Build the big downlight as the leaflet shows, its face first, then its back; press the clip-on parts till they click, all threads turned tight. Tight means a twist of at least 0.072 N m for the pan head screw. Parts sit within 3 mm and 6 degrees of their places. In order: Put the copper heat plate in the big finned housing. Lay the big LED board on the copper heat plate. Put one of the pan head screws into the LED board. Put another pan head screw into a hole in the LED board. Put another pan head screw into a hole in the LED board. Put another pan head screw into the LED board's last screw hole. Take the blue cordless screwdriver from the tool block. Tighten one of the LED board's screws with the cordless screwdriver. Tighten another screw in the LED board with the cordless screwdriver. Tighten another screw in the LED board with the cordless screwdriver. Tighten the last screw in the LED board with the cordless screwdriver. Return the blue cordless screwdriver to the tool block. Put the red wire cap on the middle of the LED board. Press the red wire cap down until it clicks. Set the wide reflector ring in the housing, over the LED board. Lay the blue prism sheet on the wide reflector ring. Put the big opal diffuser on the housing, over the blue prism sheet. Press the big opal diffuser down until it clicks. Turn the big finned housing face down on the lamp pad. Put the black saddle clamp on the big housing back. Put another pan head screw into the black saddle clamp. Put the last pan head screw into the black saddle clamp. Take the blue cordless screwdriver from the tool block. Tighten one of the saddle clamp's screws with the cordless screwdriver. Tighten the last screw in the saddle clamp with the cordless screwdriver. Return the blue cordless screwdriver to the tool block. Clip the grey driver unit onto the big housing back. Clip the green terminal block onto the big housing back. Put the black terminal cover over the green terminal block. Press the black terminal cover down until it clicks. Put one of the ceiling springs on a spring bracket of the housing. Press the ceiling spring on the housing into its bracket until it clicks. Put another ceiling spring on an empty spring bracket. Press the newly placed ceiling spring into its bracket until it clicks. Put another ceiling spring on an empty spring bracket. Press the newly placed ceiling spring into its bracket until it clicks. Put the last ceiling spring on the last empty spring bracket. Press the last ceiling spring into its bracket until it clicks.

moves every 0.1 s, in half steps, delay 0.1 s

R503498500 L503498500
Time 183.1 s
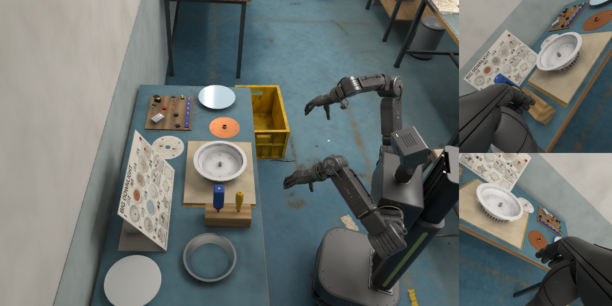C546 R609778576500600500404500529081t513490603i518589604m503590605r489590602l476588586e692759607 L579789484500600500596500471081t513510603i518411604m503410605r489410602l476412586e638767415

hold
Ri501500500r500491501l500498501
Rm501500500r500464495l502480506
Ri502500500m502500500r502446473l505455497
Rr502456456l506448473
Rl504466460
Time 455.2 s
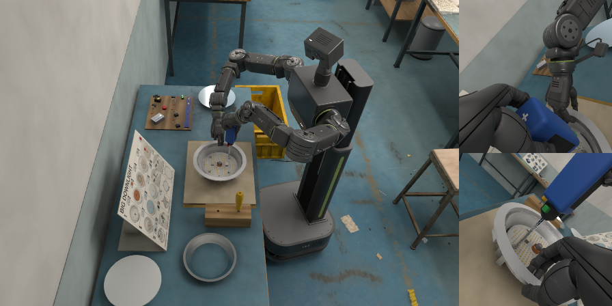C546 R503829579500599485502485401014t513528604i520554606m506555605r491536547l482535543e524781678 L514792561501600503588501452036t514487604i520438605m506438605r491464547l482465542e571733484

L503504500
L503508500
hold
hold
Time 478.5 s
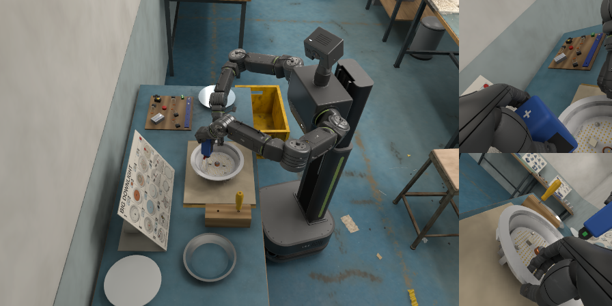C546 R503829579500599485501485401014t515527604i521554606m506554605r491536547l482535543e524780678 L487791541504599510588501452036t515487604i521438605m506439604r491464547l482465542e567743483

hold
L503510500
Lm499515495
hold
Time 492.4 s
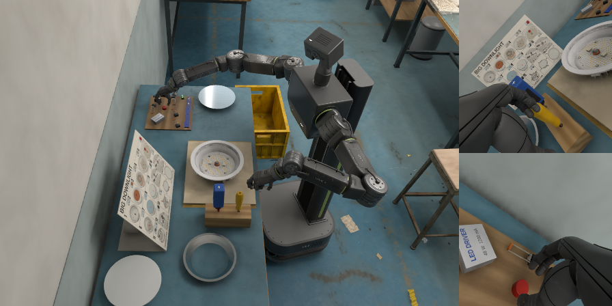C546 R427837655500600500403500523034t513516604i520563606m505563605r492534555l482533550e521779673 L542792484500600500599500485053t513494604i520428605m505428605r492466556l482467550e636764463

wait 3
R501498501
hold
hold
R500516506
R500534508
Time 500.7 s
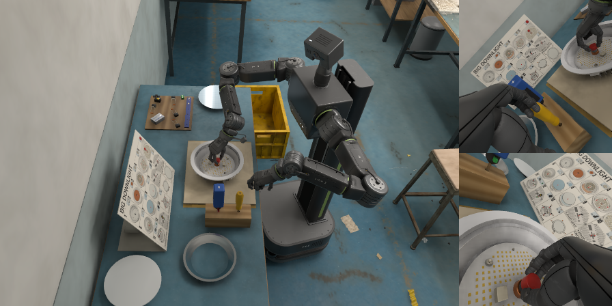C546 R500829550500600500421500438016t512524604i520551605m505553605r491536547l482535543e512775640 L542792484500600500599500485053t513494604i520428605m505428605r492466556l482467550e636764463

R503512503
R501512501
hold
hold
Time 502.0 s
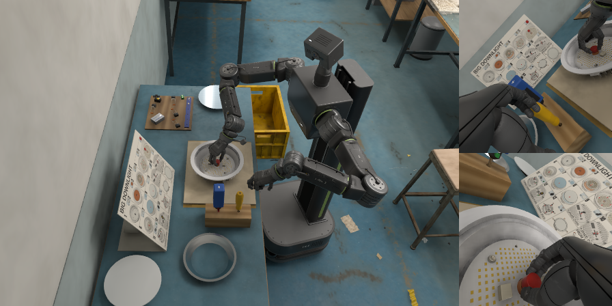C546 R500832550500600499421499438015t513525604i519551605m506554605r491536547l482535543e512777641 L542792484500600500599500485053t513494604i520428605m505428605r492466556l482467550e636764463

hold
R501508501
hold
hold
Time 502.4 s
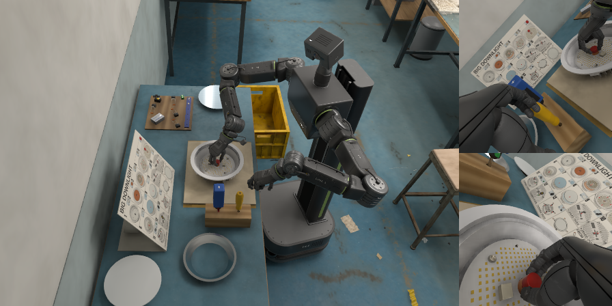C546 R500832550499600499421499438015t513525604i519551605m506553604r491536547l482535543e512777640 L542792484500600500599500485053t513494604i520428605m505428605r492466556l482467550e636764463

hold
R503504503501500499500t502514495i499492497m499493497
R503502503t499500500i500499500m500499500
Rt500499500i500501500m500501500
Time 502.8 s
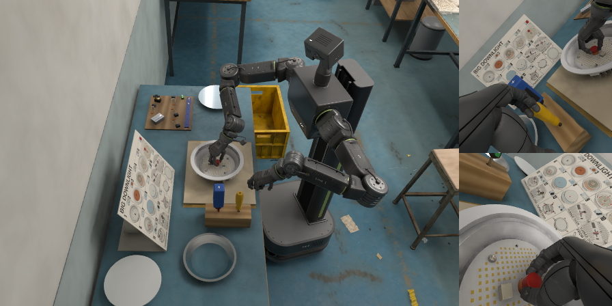C546 R500832550500600500421500438016t513524604i519552605m506554604r491536547l482535543e512777640 L542792484500600500599500485053t513494604i520428605m505428605r492466556l482467550e636764463

R503500503t500499500i500502500m500501500
R503492503t501499500i500502500m500502500
R500482503t501498500i500503500m500502500e497484500
R500474503t500494500i500508500m500507500r500499503l500500502
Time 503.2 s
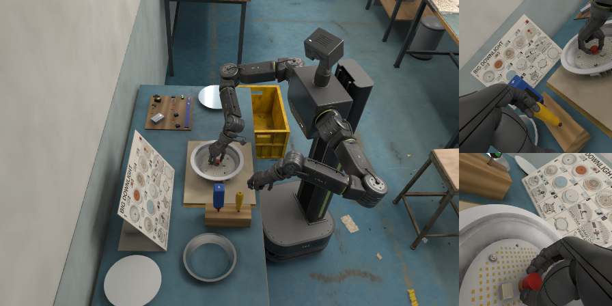C546 R500832550500600500421500438021t513522604i520555606m506557605r491536547l482535543e512776640 L542792484500600500599500485053t513494604i520428605m505428605r492466556l482467550e636764463

R500472503t500495500l500499503
R500478503i500505499m499503500r500498506l500498505
R499486504t500499500
Rr500500503l500500503
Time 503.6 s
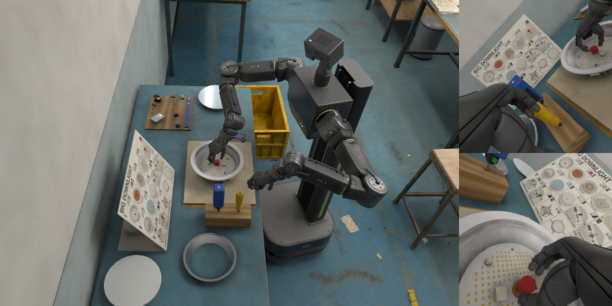C546 R500828551500600500421500438031t513517604i519561605m505562605r491534552l481533547e511774641 L542792484500600500599500485053t513494604i520428605m505428605r492466556l482467550e636764463

R500496506r500500502l501500501
Ri500500501m500500501r500500502l501500501
Rt500504501i500497501m500496501l501500502
R501500501t500504500
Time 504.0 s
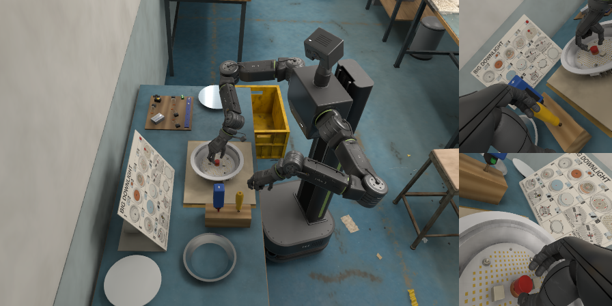C546 R500828551500600500421500438030t513518604i520561606m505561605r491534555l482533549e511774641 L542792484500600500599500485053t513494604i520428605m505428605r492466556l482467550e636764463

Rt500504500i500494500m500495500l500500501
Rt499505500i500494500m500494500
Ri500494500m500494500
Rt500504500i500494500m500494500
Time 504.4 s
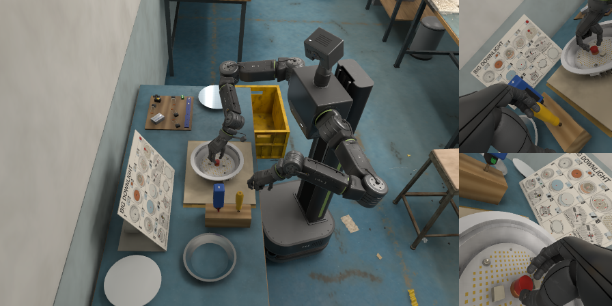C546 R500828551500600500421500438018t512523605i520554606m505554606r491534555l482533550e511774641 L542792484500600500599500485053t513494604i520428605m505428605r492466556l482467550e636764463

Rt500505500i500494500m500494500
Rt500505500i500495500
Rt500505500
Rt500504499i500497499m500497499
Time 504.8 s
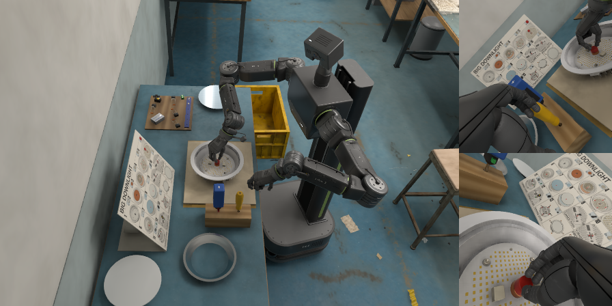C546 R500828551500600500421500438007t513529605i520548606m505548606r491534555l482533550e511774641 L542792484500600500599500485053t513494604i520428605m505428605r492466556l482467550e636764463

Rt500502500i500499500m500500499
hold
Ri500501500m500501500
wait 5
R501500504
R501504504
R503508503
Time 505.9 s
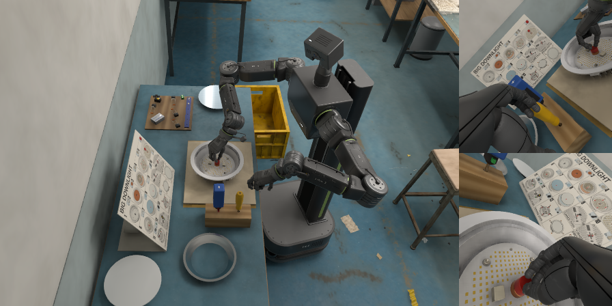C546 R500828551500600500421500438004t513531605i520548605m505548605r491534555l482533550e511774641 L542792484500600500599500485053t513494604i520428605m505428605r492466556l482467550e636764463

R501508501
R501508501
R501510501
R501512501
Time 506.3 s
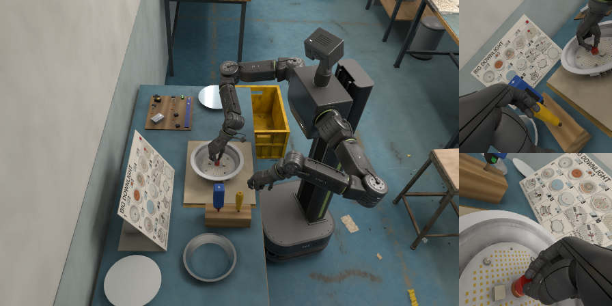C546 R500829551500600500421500438004t512531605i519547605m505547605r491534555l482533550e512774641 L542792484500600500599500485053t513494604i520428605m505428605r492466556l482467550e636764463

R501512504
R503512503t500501500m500501501
Ri501501501
hold
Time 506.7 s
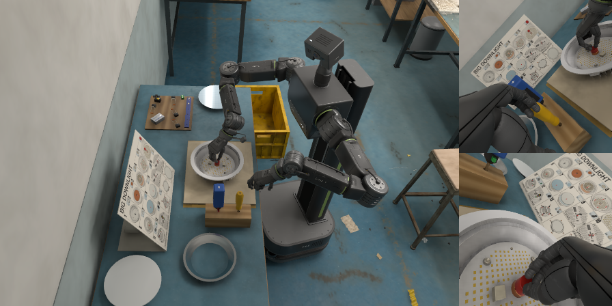C546 R500829551499600500421499439004t512530605i519547605m505547605r491534555l482533550e512775641 L542792484500600500599500485053t513494604i520428605m505428605r492466556l482467550e636764463

Rt501501499
hold
Rt501502499m501502501
R503512503t501499499i501505500m501505501
R503506503t500497499i502508500m501508501
R503500503t500496500i502509501m500508502
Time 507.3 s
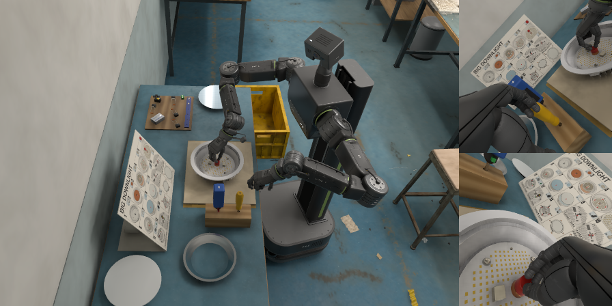C546 R500829551500600500421499439005t513530604i520548604m506548604r491534555l482533550e512775641 L542792484500600500599500485053t513494604i520428605m505428605r492466556l482467550e636764463

R503490503i501509501m500509502
R501482501
R501474501i499499500
R499468501i499497500m500498500
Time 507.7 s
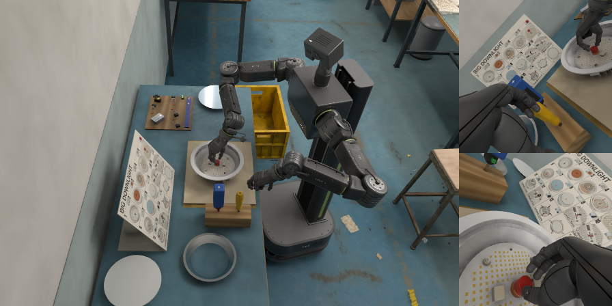C546 R500827551500600500421500439017t513526604i521556605m506556606r491534555l482533550e511774641 L542792484500600500599500485053t513494604i520428605m505428605r492466556l482467550e636764463

R482454490500502500500i499496500m500496499
R462442479500504500500e497466475
R446432469500506500500e497458466
R443432469500506500500
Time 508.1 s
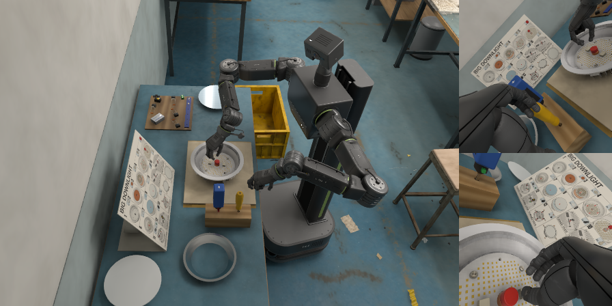C546 R495818548500600500420501440014t513526604i520552605m506553605r491534555l482533550e511769638 L542791484500600500599500485053t513494604i520428605m505428605r492466556l482467550e636764463

R453440473500506500500
R467454482
R483474492
R492486497
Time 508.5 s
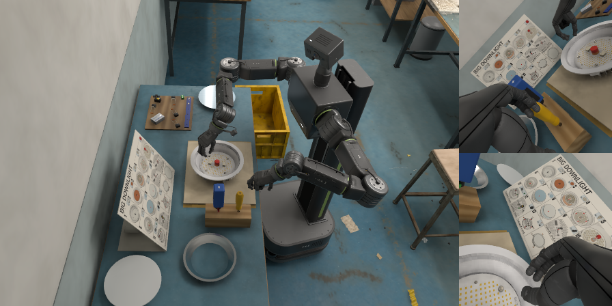C546 R488810544501600501419501442014t513526604i520552605m506553605r491534555l482533550e511764634 L542792484500600500599500485053t513494604i520428605m505428605r492466556l482467550e636764463

hold
R500498503
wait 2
Li500499500m500501500
Lt500504501i498495501m499510497
Lt500510500i496489500m499525484
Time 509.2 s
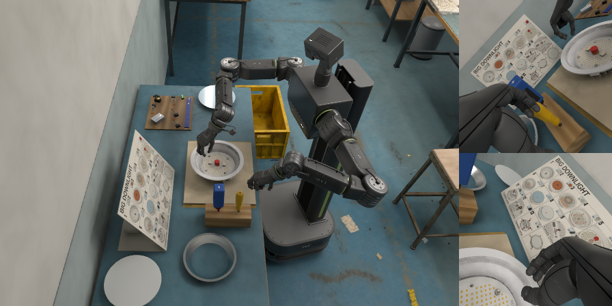C546 R487810544500600500419501442014t513526604i520552605m506553605r491534555l482533550e511764634 L542792484500600500599500485053t513494604i520428605m505429605r492466556l482467550e636764463

Lt500514500i494486499m499531469
Lt500513499i494488498m500524466
Lm501511476
hold
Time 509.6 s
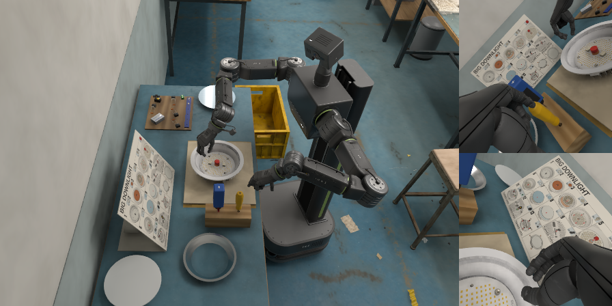C546 R487810544500600500419501442014t513526604i520552605m506553605r491534555l482533550e511764634 L542792484500600500599500485059t512509604i514412604m504462572r492466556l482467550e636764463

Lm501501494
Lm500500496
hold
Rt500497501i500505501m499497498
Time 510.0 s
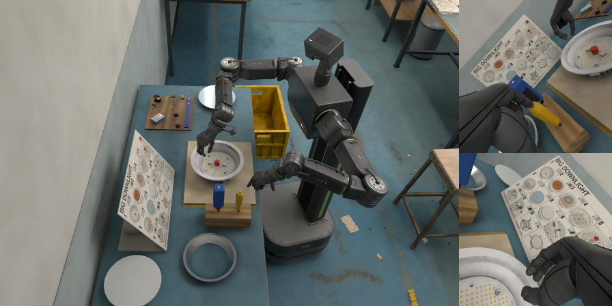C546 R487810544500600500418501442014t513526604i520552605m506553605r491534555l482533550e511764634 L542792484500600500599500485060t512510603i512412604m505463563r492466556l482467550e636764463

Rt500487502i499516502m499489489 Lm500500499
Rt500474501i497528501m499483474
Rt500468499i494530498m500489466
Rt500475497i495522496m500497471
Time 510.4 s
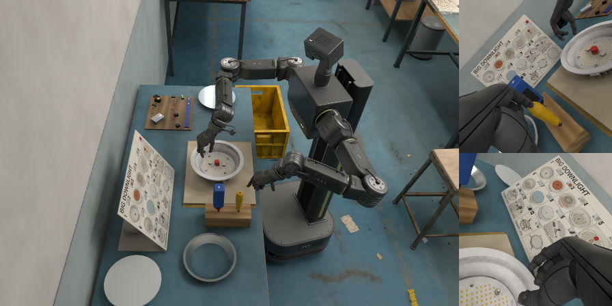C546 R487810544500600500418501442034t513509606i518573608m504538587r491534555l482533550e511764634 L542792484500600500599500485060t512510603i512412604m505463562r492466556l482467550e636764463

Ri496511497m501500483
hold
Rm501499497
hold
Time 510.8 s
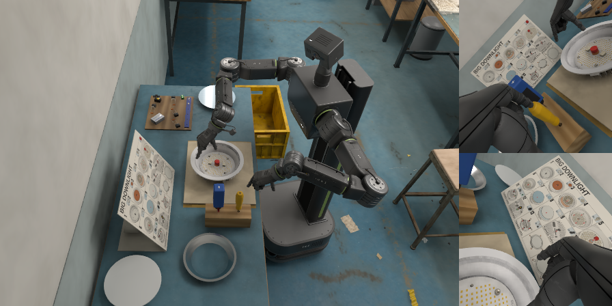C546 R487810544500600500419501442060t513490603i513589604m505536563r491534555l482533550e511764634 L542792484500600500599500485060t512510603i512412604m505463562r492466556l482467550e636764463

Rm500500499 B501500501
B506499509
B515496522
B524494536
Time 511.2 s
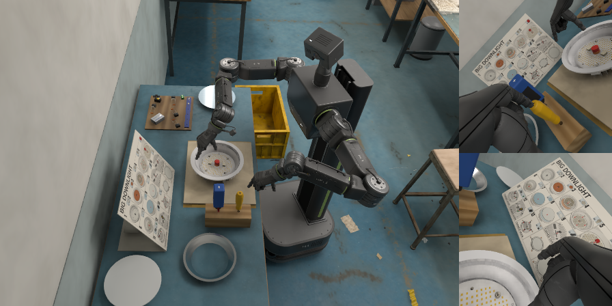C546 R487809540500600500420500440061t512490603i513589604m505537562r491534555l482533550e507764630 L543791482500600500599500488060t512510603i512412604m505463562r492466556l482467550e637764464

B533493549
B541492560
B546490567
B548490571
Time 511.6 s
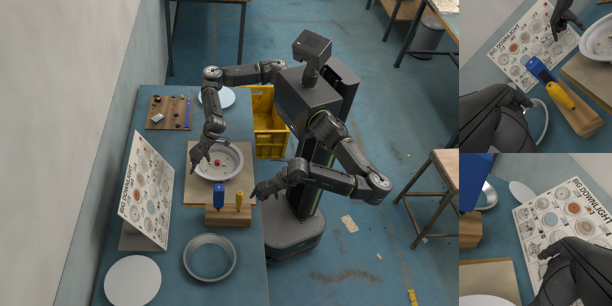C546 R480810516500600501432501427061t512490603i513589604m505537562r491534555l482533550e485764608 L545792468500600500600500505060t512510603i512412604m505463562r492466556l482467550e641764467

B549491573
B548491571
B544491566
B539492557
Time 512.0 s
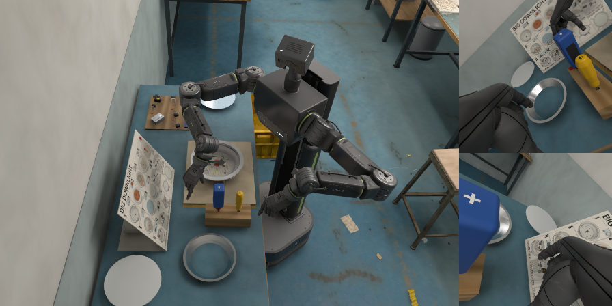C546 R479810485500600501449501414061t512490603i513589604m505537562r491534555l482533550e464764577 L553792453500600500596500526060t512510603i512412604m505463562r492466556l482467550e647764472

B531493546
B522495533
B513497519
hold
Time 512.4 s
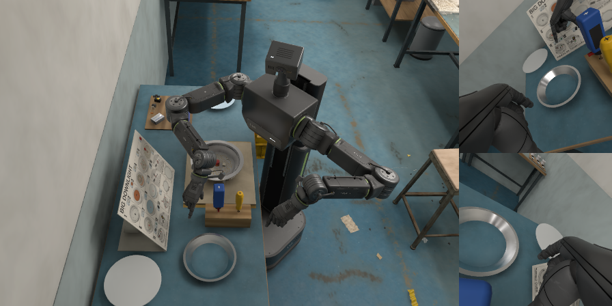C546 R480810470500600501458501409061t513490603i513589604m505537562r491534555l482533550e456764560 L557792446500600500593500536060t512510603i512412604m505463562r492466556l482467550e650764475

hold
hold
hold
hold
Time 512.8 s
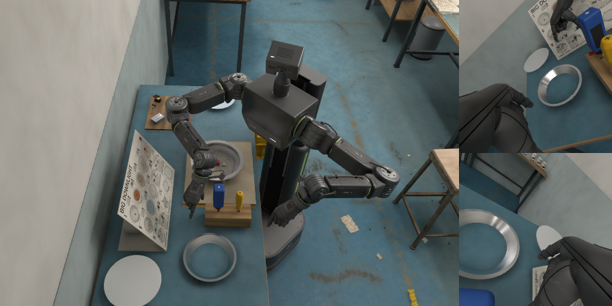C546 R481810471500600501458501409061t513490603i513589604m505537562r491534555l482533550e456764560 L558791446500600500593500536060t512510603i512412604m505463562r492466556l482467550e649764474

hold
hold
hold
hold
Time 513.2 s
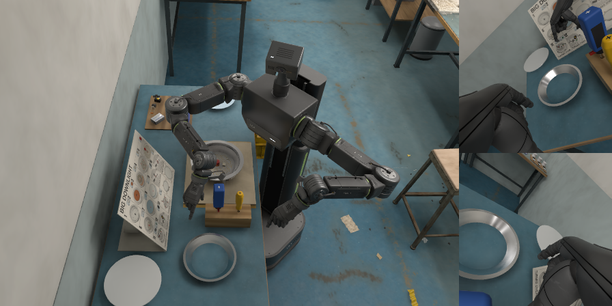C546 R481810470500600501458501409061t513490603i513589604m505537562r491534555l482533550e456764560 L558792446500600500593500536060t512510603i512412604m505463562r492466556l482467550e649764474

hold
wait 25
R494506492t500509501i499496501 L487514496500494500500t500492501i500504501
R487516479500502500500t500514501i499491501 L473530487500486500500t500486501i500510501
R476524456t500516501i500487501 L453554476500476500500t500485501i500512501
